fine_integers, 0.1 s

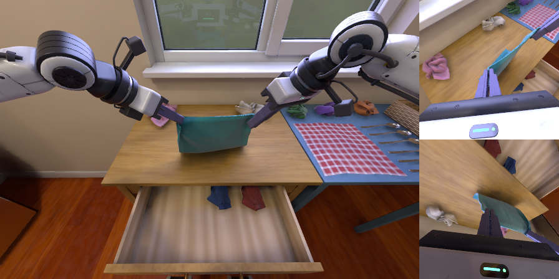R 500 -135 1013, 32 34 -88, -49 86 15, 3. L 509 96 1024, 49 -42 -76, -60 -80 5, 4. Base. Head 0 45. Camera 151 0 1291, 71 0 -71, 0 -100 0
49994,-13527,101295,-6442,26283,3628,277,50885,9617,102407,25878,-8382,9248,387,0,0,0,-8,7854

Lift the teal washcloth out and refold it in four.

48267,-13652,100031,-6444,26319,3627,27,49111,9542,101050,25889,-8422,9216,0,-11,-1,0,-8,7858
